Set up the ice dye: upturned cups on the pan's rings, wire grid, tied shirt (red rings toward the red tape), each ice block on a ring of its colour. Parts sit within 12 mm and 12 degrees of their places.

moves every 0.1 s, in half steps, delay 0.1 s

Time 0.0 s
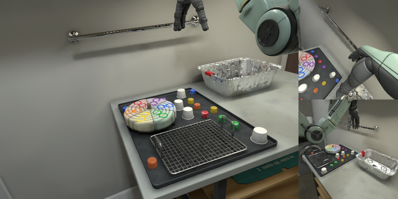C524 R537514446500600500440500580115t519487648i527625649m505626650r484626645e573515363

hold
R497500499
B500500499
R497500499 B500500497
R497500499 B500500495
R495500497500498500500 B500500494
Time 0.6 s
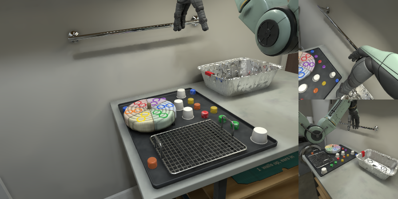C524 R537515447500600500440500580115t519487648i527625649m505626650r484626645e573515363

R491500497 B500500493
R486500494500498500500 B500500492
R483500493500496500500 B500500491
R481500494 B500500490
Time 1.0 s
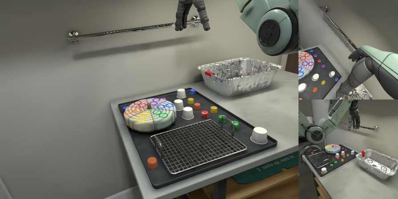C524 R539515447500600500441500580115t519487648i527625649m505626650r484626645e574515364

R479500492500496500500 B500500488
R476500491500496500500 B500500487
R474500490500496500500 B500500486
R471500488500494500500 B500500485
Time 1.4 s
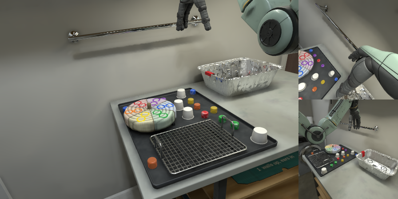C524 R540515448500600500441500581115t519487648i527625649m505626650r484626645e575515364

R468498487500494500500 B500500484
R464498486500494500500 B500500483
R462500487500494500500 B500500482
R462500485500494500500 B500500481
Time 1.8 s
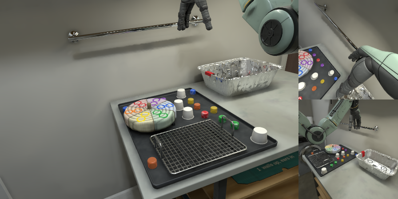C524 R541514448501600500441500581115t519487648i527625649m505626650r484626645e576515364

R457500484501492502500 B500500481
R455500485501492502500 B500500480
R455500483500492500500 B500500479
R454500481500492500500 B500500478
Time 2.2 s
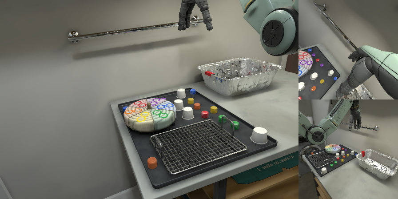C524 R542515448500600500442500581115t519487648i527625649m505626650r484626645e577516365

R450500482498492501500 B500500478
R450498482498492501500 B500500477
R448498481500492500500 B500500477
R448500481500490500500 B500500476
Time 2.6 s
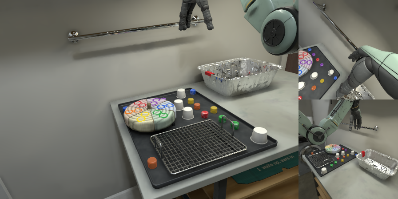C524 R542514448500600500442500582115t519487648i527625649m505626650r484626645e577515365

R445500480501490502500 B500500476
R445500480501490502500 B500500476
R445500478500490500500 B500500476
R443500479500490500500 B500500476
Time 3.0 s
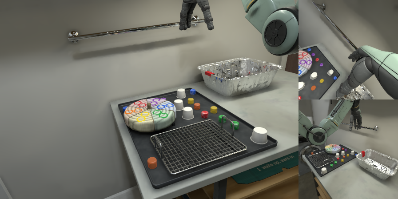C524 R543515449500600500442500582115t519487648i527625649m505626650r484626645e579516366

R443500481500490500500 B500500476
R443500481500492500500 B500500476
R443498481500492500500 B500500476
R443500479501490502500 B500500476
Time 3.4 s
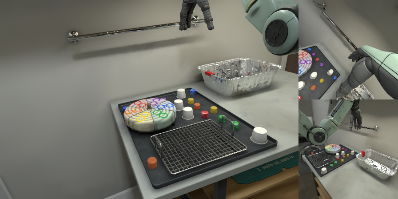C524 R543515449501600500443500582115t519487648i527625649m505626650r484626645e579516366

R445500478501490502500 B500500476
R445500478500490500500 B500500477
R445500480498490501500 B500500477
R445500480498490501500 B500500478
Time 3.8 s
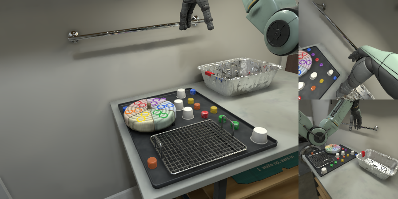C524 R542515448500600500442500582115t519487648i527625649m505626650r484626645e580516366

R446500482500490500500 B500500478
R448500481500490500500 B500500479
R450498481501492502500 B500500480
R450498481501492502500 B500500481
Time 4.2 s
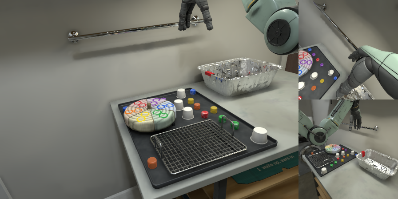C524 R542515448501600500442500581115t519487648i527625649m505626650r484626645e580516366

R452500482500492500500 B500500481
R455500483500492500500 B500500482
R457500484500492500500 B500500483
R459500484500492500500 B500500484
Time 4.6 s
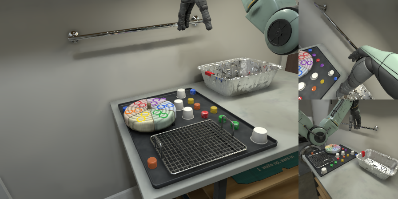C524 R541514448500600500441500581115t519487648i527625649m505626650r484626645e580516366

R462500485500494500500 B500500485
R462500485500494500500 B500500486
R464500486498494501500 B500500487
R467500488499494503500 B500500488
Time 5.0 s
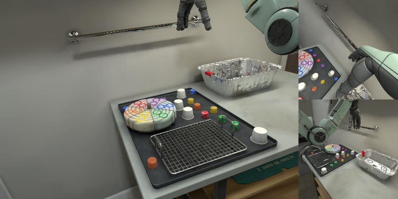C524 R540514447501600500441500581115t519487648i527625649m505626650r484626645e580515366

R472500490501494502500 B500500490
R474500490 B500500491
R474500490500496500500 B500500492
R478500490500496500500 B500500493
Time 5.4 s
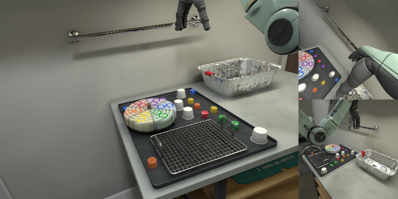C524 R538514447500600500440500580115t519487648i527625649m505626650r484626645e580515365

R481500494500496500500 B500500495
R486500494 B500500496
R488500495500498500500 B500500497
R491500497
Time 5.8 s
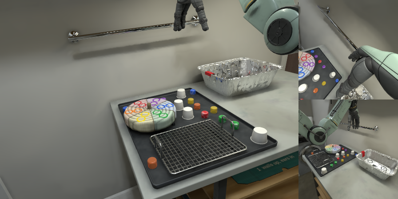C524 R537514446500600500440500580115t519487648i527625649m505626650r484626645e579515365

R492500496500498500500
R493500498
R495500497
hold
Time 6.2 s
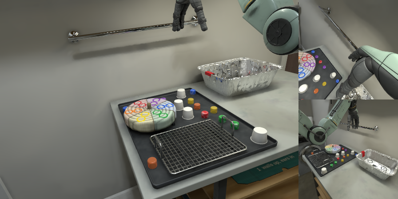C524 R536515446500600500439500579115t519487648i527625649m505626650r484626645e579515365

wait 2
Rm500499500
Ri498500500m500482499r500490501
Ri495500500m500452485r500456495
Ri493500499m502436458r502427464
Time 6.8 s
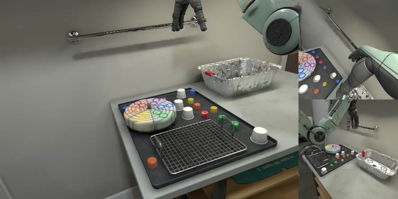C524 R535515446500600500439500579115t519487648i527625649m505621650r484624646e578515365

Rm503448444r503437441
Rm503475457r503468446
hold
Rm500499494r500498491
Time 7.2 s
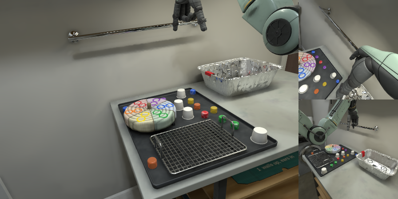C524 R535515446500600500439500579083t519487647i520625648m508554596r486548592e578515365

Rr500501494
hold
Rr500501497
hold
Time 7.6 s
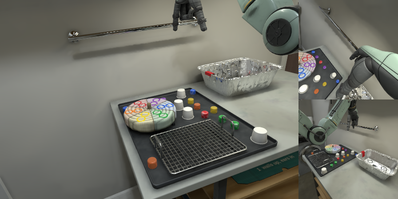C524 R535515446500600500439500579083t520487647i520625648m508553590r486548580e578515365

hold
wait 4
R505508488501506497500t500503501i499490502
R510518474504510494500t500506501i500487502
R518528458506514492500t500509501i500485501
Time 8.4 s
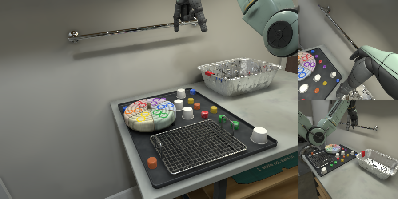C524 R536516444501600501441500581079t520488648i519620649m508553590r486548580e578516364

R525538448506518492500t500511500i500488500
R528548436505520490500t500511500i500490500
R532554429505520490500t500511500i500490500
R533556426505520488500t500510500i500489500
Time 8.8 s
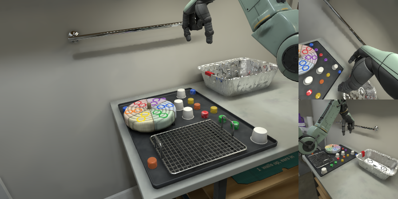C524 R542525432508600505453499588057t520502649i520604650m508553590r486548580e580526350

R535556426503520489500t500511500i500489500
R533556426503520489500t500511500i500489500
R533556426503520489500t500511500i500495500
R535556426503520489500t500511500i500495500
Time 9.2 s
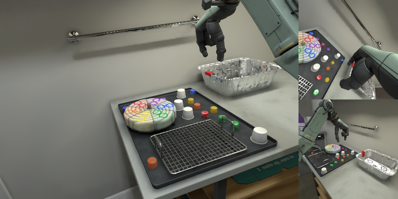C524 R550537415517598507467499595037t520515649i520590650m508552590r486548580e585536330

R535558428502520487500t500501500i500496500
R534558428500520487500t501511498i502484497m500500497r500500498
R533556426501520489500t499500500i500499500m500500499r500501500
R533556426501520489500t500503500m500500501r500500501
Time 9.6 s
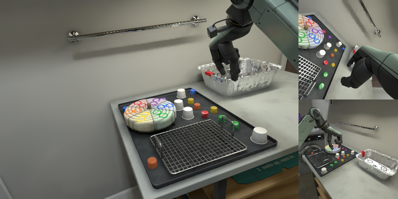C524 R558550399526596505482500598023t520524648i521580649m508552588r486548579e593541311

R534556428500520487500m500500502r500500501
R534558428500520487500t500501500i499503500
R534556428498518488500
R532552435498518488500
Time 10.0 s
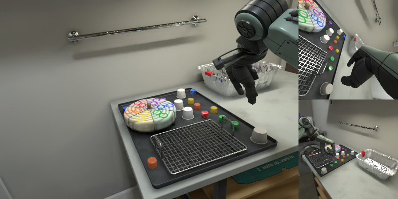C524 R567564380536593501499499600026t520524648i520587650m508552590r487548580e607542293

R528546443498520488500
R523538453497518490500
R515528468498512492500
R507514483499506496500
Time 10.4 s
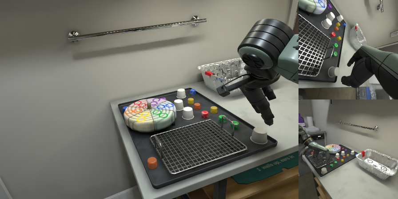C524 R572572370542591496511499599026t520525648i520587650m508552590r487548580e612541290

hold
R500500500
hold
hold
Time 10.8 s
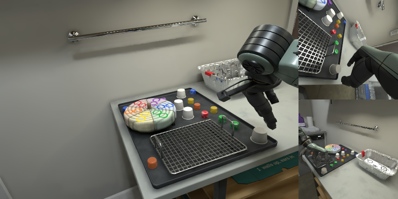C524 R573573369543590495513499599026t520525648i520587650m508552590r487548580e614541290

R494520506
R489542510
R490550508
R495548504t500502500i500499500
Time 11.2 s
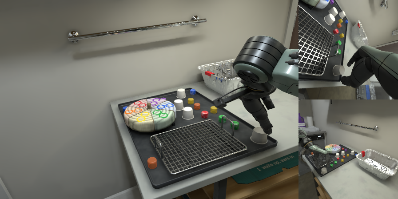C524 R571579370543590495513500599026t520525648i520587650m508552590r487548580e613541290

R499536503t500505500i500496500
R500520500
R500508500t500504500i500496500
Rt500503500i501496500
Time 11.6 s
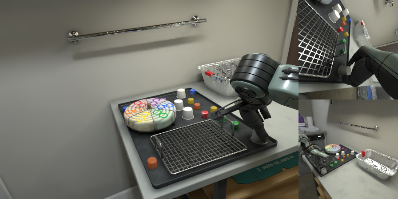C524 R571585371543590495513500599020t520529648i520584650m508552590r487548580e613541290

Rt500499500i500499500
Rt500503499i500496499m500500498r500500498
Rt500505499i500495499m500499496r500500496
Rt501507499i501494499
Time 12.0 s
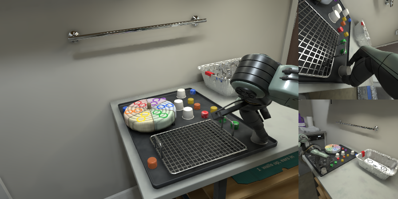C524 R571586371543590495513500599019t520529648i520583650m508552589r487548579e613541290

R500498500m500500496r500500496
R501486502m500500496r500500497
R503472510m500500496r500500497
R509466529500498500500m500500496r500501497
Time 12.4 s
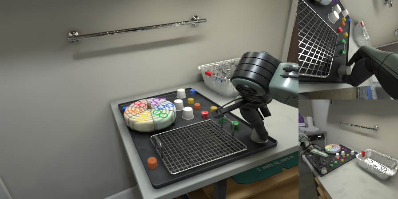C524 R571583371543590495512500599018t520530648i520582650m508552583r487549574e613541290

R517462551500492500500
R522458575500488500500m500501497r500501497
R528458588500486500500
R530458593500486500500
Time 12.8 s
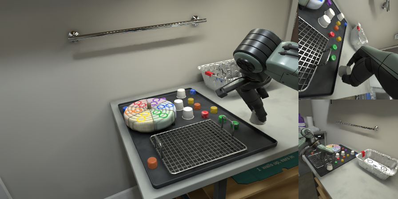C524 R575575384543590497506500600018t520530648i520582650m508552579r486550571e608542292

R531458595502486499500m500501499r500501499
R531460597502484499500
R531462595502484499500
R531462595502484499500
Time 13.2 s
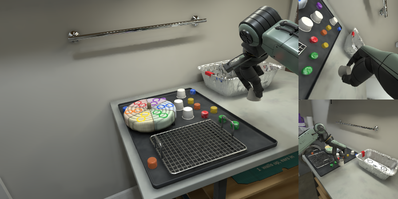C524 R582566406543590501495501600019t520530648i520583650m508554578r486551569e600542301

R531462595502484499500
R531462595502486499500
R531462597502486499500
R531462597502484499500
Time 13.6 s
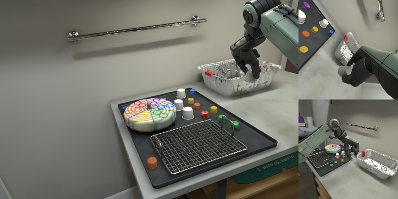C524 R589557427543590506484501599019t520530648i520583650m508554578r486551569e596541317

R529462596502484499500
R529460596502486499500
R531460595503486501500
R531462595503484501500
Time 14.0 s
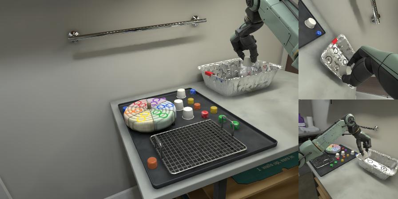C524 R596549449542590511473501596019t520530648i520583650m508554578r486551569e595535336

R531462595502484499500
R531462595502484499500
R529462596501484502500
R529462596501486502500
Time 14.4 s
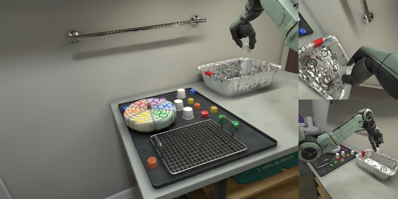C524 R603540470541590516461501592019t520530648i520583650m508554578r486551569e598526355

R531462595503486501500
R528466588503484501500
R525468578503484501500
R518474562503488501500
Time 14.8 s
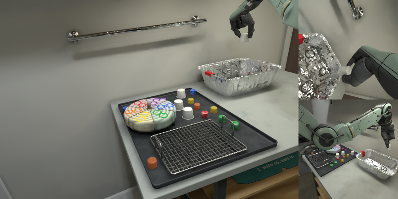C524 R610532491538590521451501587019t520530648i520583650m508554578r486551569e603511373

R512482544502490499500
R503492522
R500498506
hold
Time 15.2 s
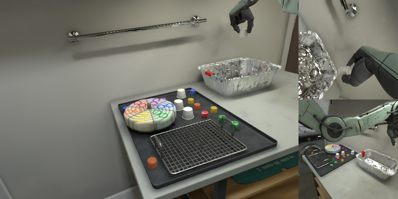C524 R612529499537590523446501584019t520530648i520583650m508554578r486551569e606502381

hold
hold
R498508501e500508500
R498520501e500522500
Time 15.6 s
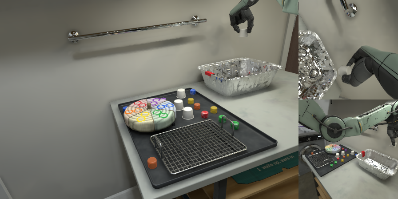C524 R612529499537590523446500584019t520530648i520583650m508554578r486551569e606502381

R499534498e500536500
R500546500e501542497
R500552500e501542497
R500546500e501540497
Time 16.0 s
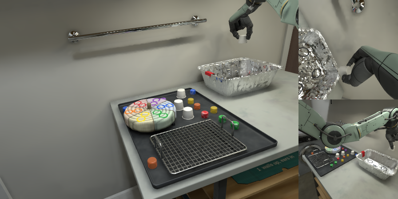C524 R612538499537590523446500584019t520530648i520583650m508554578r486551569e606509380

R500536500e500538500
R500536500e500538500
R500538500e502540499
R500540500e502540499
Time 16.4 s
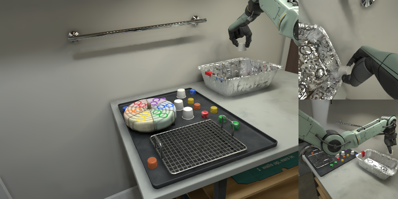C524 R612547499537590523446500584019t520530648i520583650m508554578r486551569e606518380

R500538500e502540499
R499538498e500540500
R499536498e500538500
R500530500e501534502
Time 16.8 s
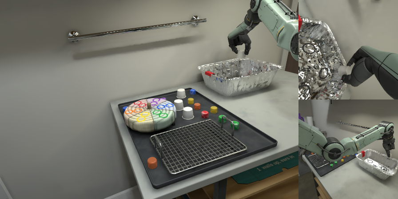C524 R612556499537590523446500584019t520530648i520583650m508554578r486551569e606527380

R500516500e501526504
hold
hold
R500500500
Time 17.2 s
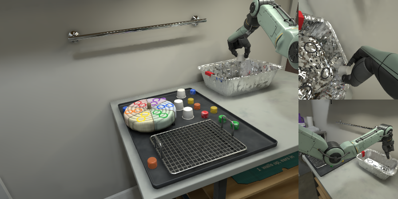C524 R612559499537590524446500584019t520530648i520583650m508554578r486551569e606532381

hold
hold
R502520499
R503540497
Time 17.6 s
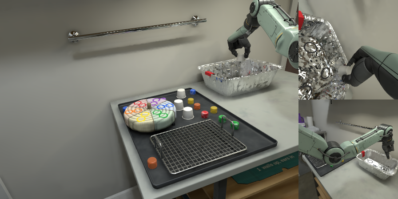C524 R612559499537590524446500584019t520530648i520583650m508554578r486551569e606532381

R505558496
R505568496
R505572496
R503570497
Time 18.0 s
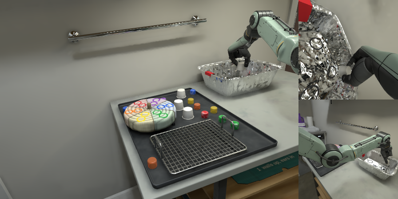C524 R613573498537590523446500584019t520530648i520583650m508554578r486551569e606535378

R499558498
R499542498
R500528500
R500516500t502504499i500496499
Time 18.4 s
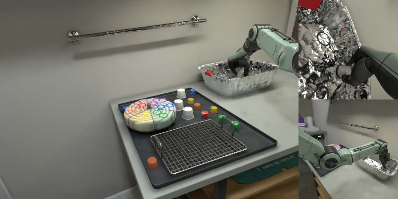C524 R613585498537590523446500584019t520530648i520583650m508554578r486551569e606538376

R500506500t501501500i500499500
R499504498t499500500i500501500
Rt499499500
Ri500501500
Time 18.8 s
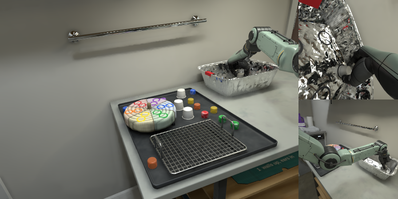C524 R613586498537590523446500584020t520529648i520584650m508554578r486551569e606538375

Rt500498500i500501500
Rt500497500i500502500
Ri500502500
Rm500499503r500499503
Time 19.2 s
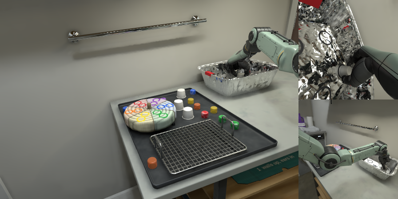C524 R613586498537590523446500584023t519527648i520586650m508554578r486551569e606538375

R498496501m500499507r500499506
R498482501t500499500m500499508r500498508
R497466499m500500507r500499506
R491448497499500503500m500499504r500499504
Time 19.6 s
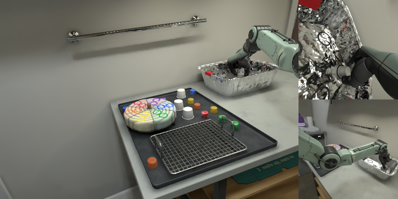C524 R613584498537590524446500584025t519526648i520587650m508552585r487549576e606538376

R478436490496502508500i499500500m500500503r500500502
R457432483495504510500r500500502
R436438472493506511500
R420450467490506509500
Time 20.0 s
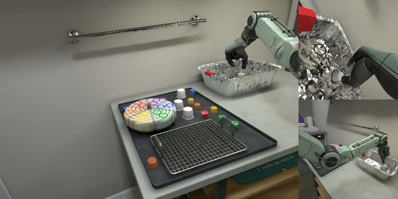C524 R604568494531593520448499586025t519525648i519587650m508552589r487549580e603538376

R412464463490504509500
R407478461493504511500
R407486461494506513500
R407490461493506511500
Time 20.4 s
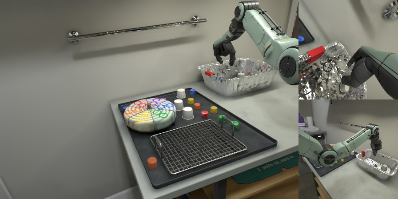C524 R586563486525596515451499587025t519525648i519587650m508552589r487549580e597539375

R407494459493504511500
R407498459494504513500
R407500461494504513500
R407502461493504511500
